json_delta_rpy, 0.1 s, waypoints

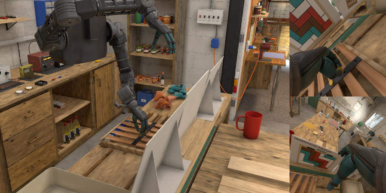R 592 9 590, 0 0 -100, 100 0 0, 96, tips 15 -12 123, 21 106 124, 4 106 125, -13 107 122. L 449 20 109, 1 6 -100, -100 -7 -1, 10, tips 15 -34 124, 24 -58 126, 7 -59 125, -11 -43 56. Base. Camera 1385 -1105 866, -59 73 -35, 77 63 2

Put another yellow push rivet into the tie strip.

{"right": {"position": {"x": 0.1, "y": -0.1, "z": -0.3}}, "left": {"position": {"x": -0.8, "y": -1.7, "z": -4.1}, "rotation": {"roll": 2.2, "pitch": -0.9, "yaw": 0.0}, "grip": 0.00, "thumb": {"thumb_x": 1.2, "thumb_y": -15.3, "thumb_z": -5.0}, "index": {"index_x": -1.7, "index_y": 8.8, "index_z": -3.0}, "middle": {"middle_x": -0.5, "middle_y": 8.2, "middle_z": -3.4}, "ring": {"ring_x": 0.5, "ring_y": 0.4, "ring_z": 0.3}}, "base": {"forward": 0.2, "left": -0.5, "turn_left": 0.0}}
